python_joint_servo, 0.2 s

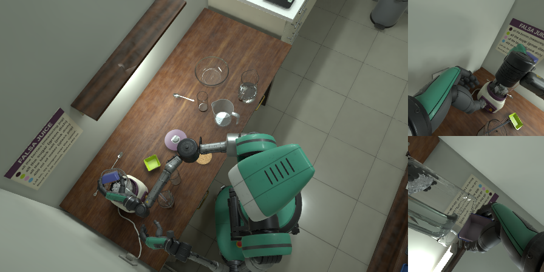R joints 92 6 -90 62 -2 -94 4, 692 -130 371, 26 -97 -4, 97 26 0, 65, tips 16 5 124, 21 87 126, 4 84 125, -12 82 121, -28 83 109. L joints 23 16 -10 127 30 -74 68, 527 78 304, 29 -79 -54, -94 -34 0, 38, tips 15 -20 124, 21 -73 126, 4 -74 126, -13 -74 122, -28 -76 110. Torso joints 268. Base. Camera 237 266 1794, 1 -37 -93, -100 6 -4
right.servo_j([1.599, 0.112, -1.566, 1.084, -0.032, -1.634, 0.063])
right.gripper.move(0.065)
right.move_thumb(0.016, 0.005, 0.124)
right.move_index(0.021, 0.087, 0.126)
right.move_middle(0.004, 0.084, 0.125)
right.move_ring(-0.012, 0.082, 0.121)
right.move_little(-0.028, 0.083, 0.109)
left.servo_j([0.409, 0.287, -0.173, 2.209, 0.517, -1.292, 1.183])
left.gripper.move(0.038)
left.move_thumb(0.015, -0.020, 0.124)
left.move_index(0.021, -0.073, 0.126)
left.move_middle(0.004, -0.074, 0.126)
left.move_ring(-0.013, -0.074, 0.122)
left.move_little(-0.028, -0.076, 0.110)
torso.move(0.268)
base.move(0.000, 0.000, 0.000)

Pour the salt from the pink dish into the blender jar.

right.servo_j([1.600, 0.115, -1.554, 1.085, -0.023, -1.632, 0.065])
right.gripper.move(0.051)
right.move_thumb(0.015, 0.024, 0.123)
right.move_index(0.021, 0.076, 0.126)
right.move_middle(0.005, 0.076, 0.124)
right.move_ring(-0.012, 0.078, 0.122)
left.move_ring(-0.012, -0.074, 0.121)
